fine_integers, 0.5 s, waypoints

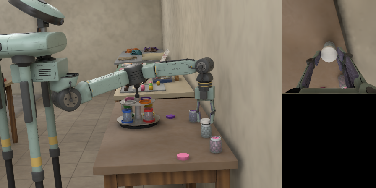R 859 12 87, 0 0 -100, 94 -34 0, 47. Base. Camera 609 -1578 539, -3 98 -20, 100 2 -5
85887,1153,8678,-25731,-17986,-36,4727,0,0,0

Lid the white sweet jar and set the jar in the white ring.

85871,1165,5736,-25733,-17991,-41,3791,3,8,0
